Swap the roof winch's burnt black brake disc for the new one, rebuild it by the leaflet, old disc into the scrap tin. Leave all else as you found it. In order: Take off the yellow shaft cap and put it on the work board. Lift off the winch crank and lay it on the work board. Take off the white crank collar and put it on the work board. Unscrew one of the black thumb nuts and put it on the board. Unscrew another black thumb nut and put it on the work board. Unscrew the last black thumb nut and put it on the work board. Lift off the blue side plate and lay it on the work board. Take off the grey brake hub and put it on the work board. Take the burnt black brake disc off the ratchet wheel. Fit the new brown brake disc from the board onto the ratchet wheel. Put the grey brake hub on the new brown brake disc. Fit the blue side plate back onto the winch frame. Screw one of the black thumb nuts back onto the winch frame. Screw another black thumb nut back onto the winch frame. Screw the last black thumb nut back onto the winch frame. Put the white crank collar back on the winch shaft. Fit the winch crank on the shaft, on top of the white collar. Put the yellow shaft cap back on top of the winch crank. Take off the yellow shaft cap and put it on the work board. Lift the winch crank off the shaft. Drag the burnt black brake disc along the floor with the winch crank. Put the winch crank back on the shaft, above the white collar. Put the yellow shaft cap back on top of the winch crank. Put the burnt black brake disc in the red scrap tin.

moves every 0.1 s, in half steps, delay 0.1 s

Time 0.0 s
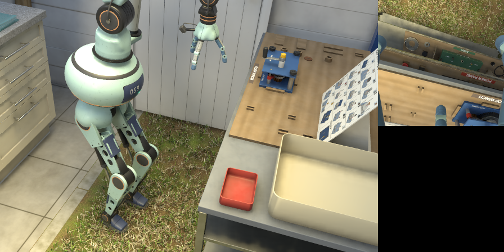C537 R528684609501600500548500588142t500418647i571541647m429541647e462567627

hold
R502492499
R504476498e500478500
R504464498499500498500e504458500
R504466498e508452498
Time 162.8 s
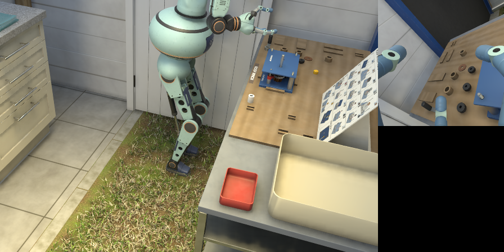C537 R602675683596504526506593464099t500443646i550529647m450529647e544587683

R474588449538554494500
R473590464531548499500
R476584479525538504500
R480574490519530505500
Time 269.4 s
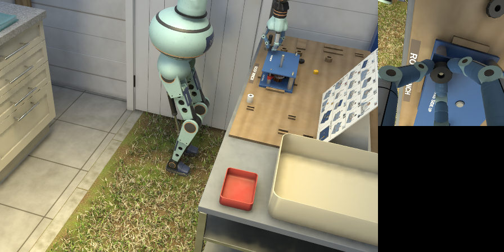C537 R612702684500600500581500441022t500482646i517509646m483510646e566574718

R500500497500612500500
R500500497500610500500i484497493m512489493
R500500497499610502500
R498500499499610502500
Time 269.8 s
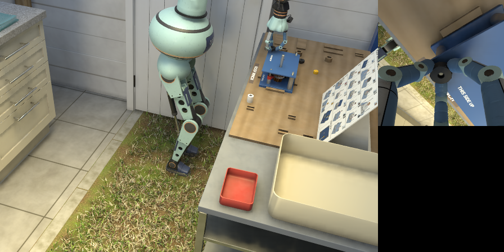C537 R613702684500600500511500401022t500482647i516509646m483510646e567574718

R497500498500608500500
R497500498498610499500
R497500500499610502500
R497500500499608502500
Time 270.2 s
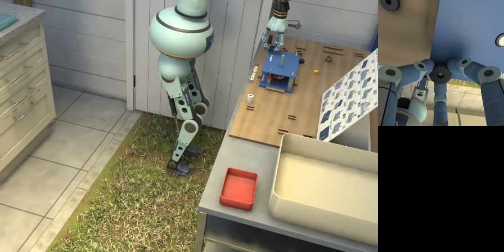C537 R613702683500600500434500425022t500481647i515509646m482509646e566574718

R497500500500608500500
R497500500500610500500
R499500502499610502500
R499500502499602502500
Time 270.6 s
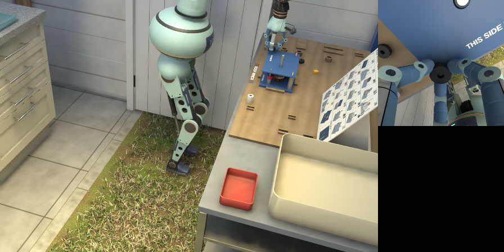C537 R612702683500600500400500497022t500481647i515509646m482509646e566574718

R499500502500564500500
hold
hold
hold
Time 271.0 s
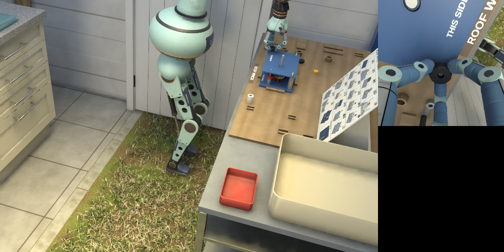C537 R612702683500600500411500545022t500482646i515509646m482509646e566574718

Rt500506498i493498497m507495497
R500498503500496500500t500499500i499500500m501500500
R500498503500492500500t500498500i502501500m498501500
R499500502500482500500t500496500i503502500m496502500
R499500502500446500500t500494499i506504499m494503499
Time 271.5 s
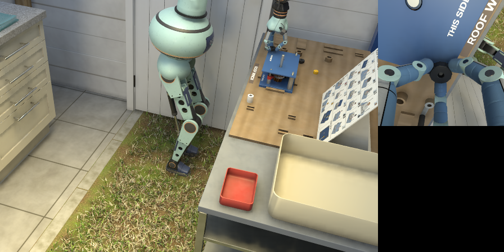C537 R612702683500600500409500541026t500479647i517510647m481510647e566574718

R500500500500412500500t500493500m496503500
R500500500500394500500t500496500i504502500m498502500
R500500500500394500500t500499500m500501500
R500500500500394500500
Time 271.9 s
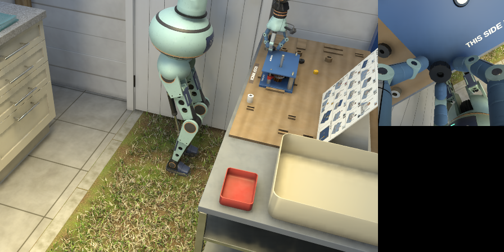C537 R612702683500600500403500477037t500473647i522513646m477513647e566574718

R500500500500392500500
R500500500500394500500
R500500500503394500500
R500500500503390500500
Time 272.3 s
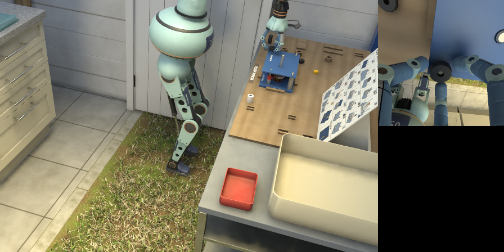C537 R612702683500600499449500414037t500473646i523513646m477513646e566574718

R501500498500392500500
R500500500500392500500
R500500500500394500500
R500500500501392498500
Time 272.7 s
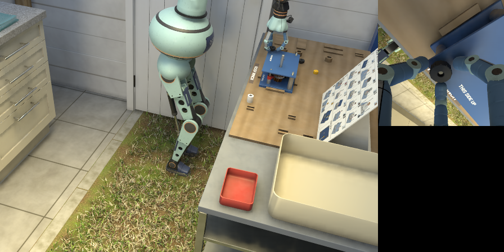C537 R612702683500600500527500404037t500473646i523513646m477513646e566574718

R500500500501392498500
R500500500500394500500
R500500500500392500500
R500500500502392501500
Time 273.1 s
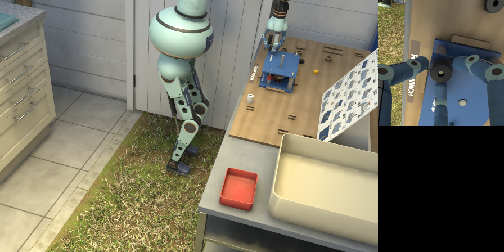C537 R612702683501600500588499453037t500473646i523513646m477513646e566574718

R500500500500392500500
R500500500500392500500
R500500500500392500500
R500500500500392500500
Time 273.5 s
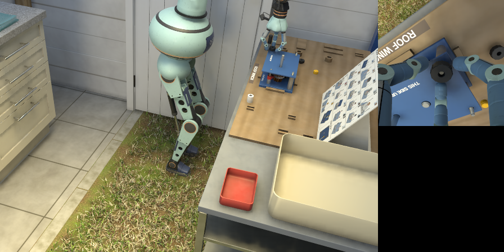C537 R612702683500600500595500532037t500473646i523513646m477513646e566574718

R500500500500394500500
R500500500500392500500
R500500500500400500500
R500500500500438500500
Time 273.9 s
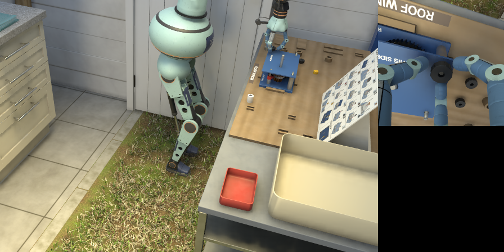C537 R612702683500600500543500590037t500473646i523513646m477513646e566574718

R500500500500478500500
hold
hold
Rt500505500i496498500m504498500
R500500500500502500500
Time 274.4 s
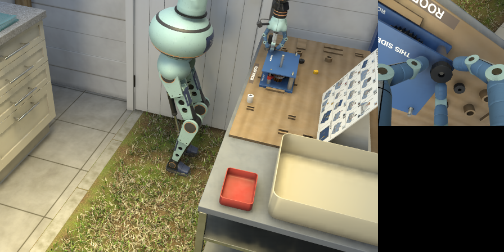C537 R612702683500600500526500597037t500473646i523513646m477513646e566574718

R500500500500504500500t500505500i496498500m504498500
R500500500500506500500t500505500i496498500m504498500
R500500500500510500500t500505500i496498500m504498500
R500500500500520500500t500502500i496497500m504498500
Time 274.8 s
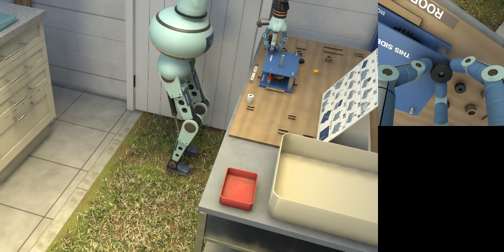C537 R612702683500600500528500596027t500479647i519511646m481511646e566574718

R500500500500550500500t500504498i496497498m505497498
R500500500500578500500t500513494i484491492m515490492
R500502500500592500500t500520489i475487484m523485484
R500500500500594500500t500523487i471485480m527483481
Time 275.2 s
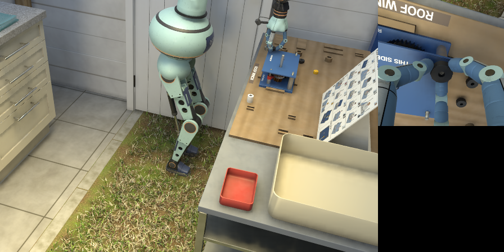C537 R612702683500600500560500580023t500481646i517509647m484510646e566574718

R500500500500594500500m526484482
R500498500500594500500
R500498500500594500500i472486481
R502498501500594500500
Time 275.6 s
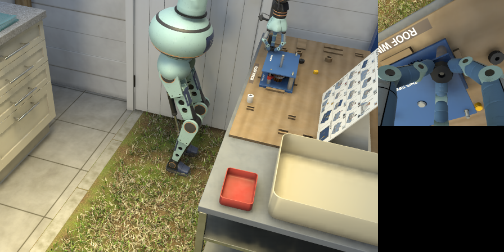C537 R612702683500600500598500522021t500482646i517509646m484510646e566574718

R501498498500594500500
R501498498499590502500
R501498498499578502500
R501498498500560500500
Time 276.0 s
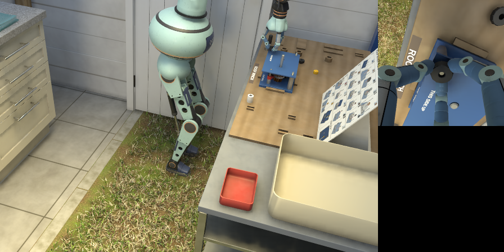C537 R612703684500600500589500454021t500482646i517509646m484510646e566574718

R501498498498552499500
R501498498498550499500
R501498498500550500500t500522488m525483482
R501498498500550500500
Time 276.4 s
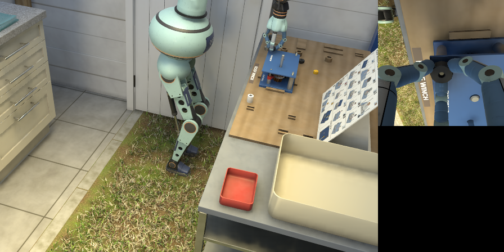C537 R612703684500600500562500421021t500482646i517508646m484510646e566574718

R501498498500550500500
R500498497500550500500
R500498497500550500500
R500498497500552500500i471487481
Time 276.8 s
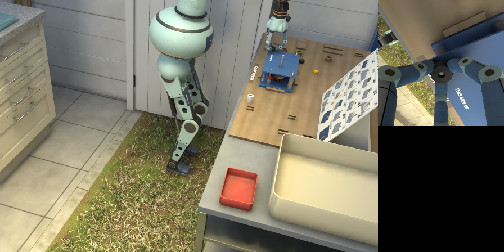C537 R612703684500600500528500404021t500482646i517508646m484509646e566574718

R500498497499552502500
R500498497497550500500
R500498497498550499500
R500498497500550500500
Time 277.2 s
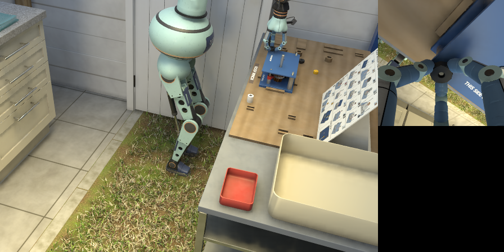C537 R612703684500600500490500401021t500482646i517508646m484510646e567574718

R500498497500552500500i471490481m524482482
R500498497500552500500
R498498499500550500500
R498498499499552502500i470491481m523481482
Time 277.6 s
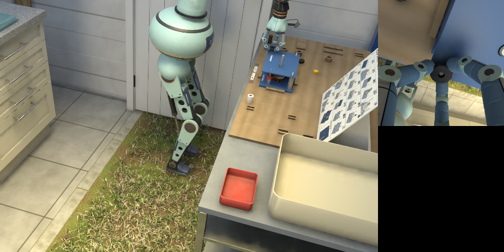C537 R612703684500600500453500411021t500482646i517507646m485511646e567574718

R498498499499552502500
R498498499500548500500
R498498499500536500500i469493481m522479482
R498498499500524500500
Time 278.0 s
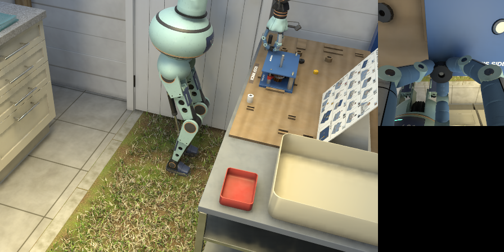C537 R612703684500600500424500435021t500482646i518506646m486512646e567574718

R498498499500518500500
R498498499500518500500t501521488i468495481m521477482
R500500500500494500500
Rt501521488i467496481m521476481
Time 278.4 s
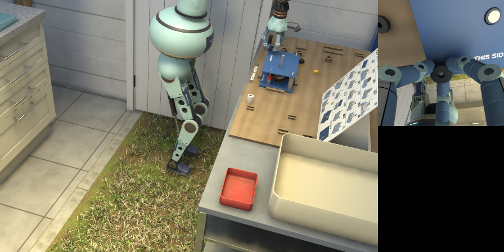C537 R612703684500600500415500447020t500482646i518505645m486512646e567574718

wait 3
Rt500512494i481496491m514488491
Rt500501500i498500500m501498500
Rt500498500i501501500m498501500
Rt500496500i503502500m497501500
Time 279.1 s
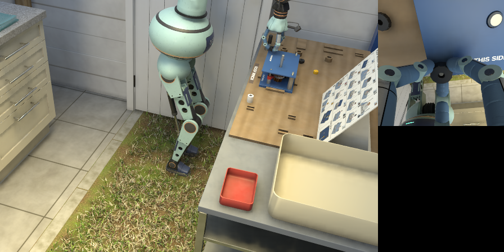C537 R613703684500600500419500442023t500481646i518507646m484512646e567574718

Rt500494500i505505500m494502500
Rt500493500i505506500m494502500
Rm495501500
hold
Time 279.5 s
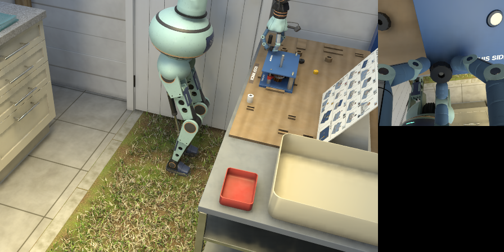C537 R612703684500600500418500442036t500474646i523512646m478514646e567574718

Rt500500501i500501501
Rt500500501
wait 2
R500478500t500499500i501501500
R502456501500494500500
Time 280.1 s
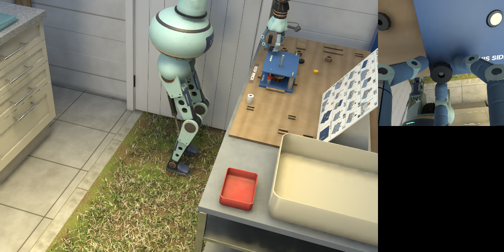C537 R612702684500600500418500442038t500473647i524513647m477514646e567574718

R510458510500464500500
R521474519500430500500
R528490522500410500500
R531498522500404500500
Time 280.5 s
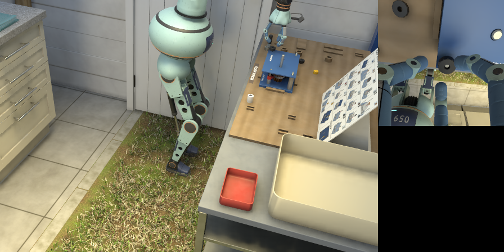C537 R615695686500600500443500418040t500472647i525514647m477514646e564571721

R530500523502400501500
R530498523503400500500
R530500523501398498500
R530502523501400498500
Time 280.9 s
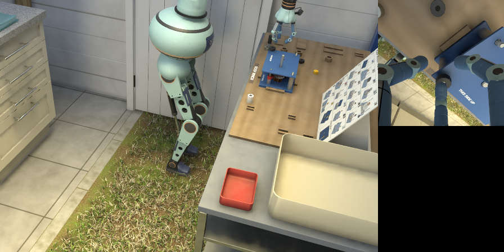C537 R622694691500600500516500401040t500472647i525514647m477514646e567572723

R528506522500400500500
R526514522500400500500
R524520521503402500500
R524524518503398500500
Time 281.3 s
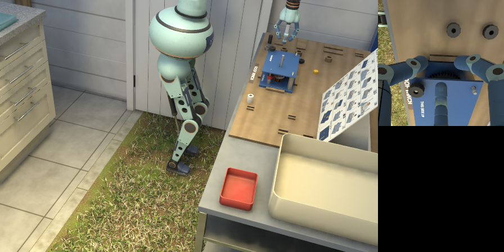C537 R628697696500600500579500439040t500472647i525514647m476514646e570574725

R524524518500398500500
R522526517500400500500
R519528515501400498500
R516530512501402498500
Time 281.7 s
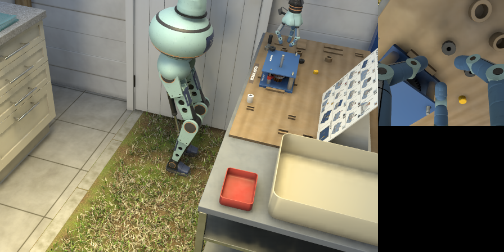C537 R633702700499600500600501510040t500472647i525514647m476514646e576578725

R513530510501404498500
R509528507500412500500
R505524504500432500500
R503516502500454500500
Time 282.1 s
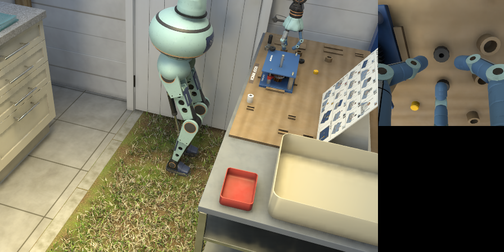C537 R635708702500600500571500570040t500472647i525514647m476514646e580582725

R502508501500476500500
hold
hold
hold
R498516499
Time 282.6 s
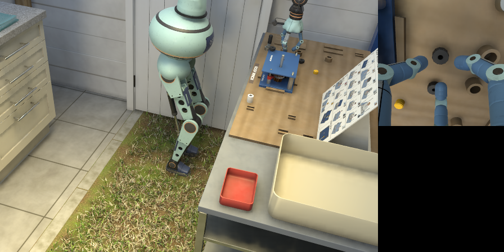C537 R636710702499600500559500581040t500472647i525514647m476514646e582583724

R498534499
R498546499
R500546500
R500538500
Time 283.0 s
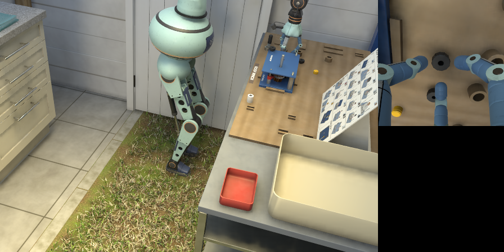C537 R635715702499600500559500580040t500472647i525514647m476514646e584586723

R500524500
hold
hold
R500500500
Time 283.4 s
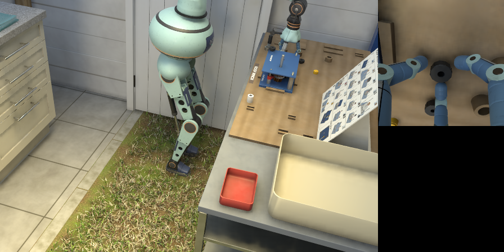C537 R635722702499600500559500580040t500472647i525514647m476514646e587590722

R500502500501500498500
hold
hold
Rt500506500i495497500m503498501
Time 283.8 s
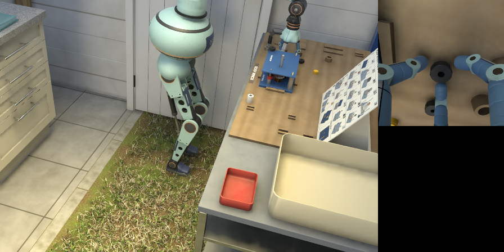C537 R635722702500600500559500580040t500472647i525514647m476514646e587590722

hold
Rt500506500i495497500m504498501
Rt500506500i495497500m505497500
Rt500506500i495497500m505497500
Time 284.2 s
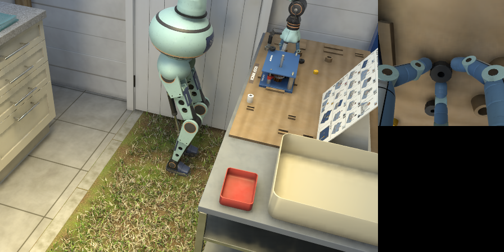C537 R635722702500600500559500580030t500478647i520511647m480512647e587590722

Rt500506500i495497500m506497500
Rt500503499i496498498m504497498
Rt500508496i489493494m511493494
Rt500514492i482489489m518489489
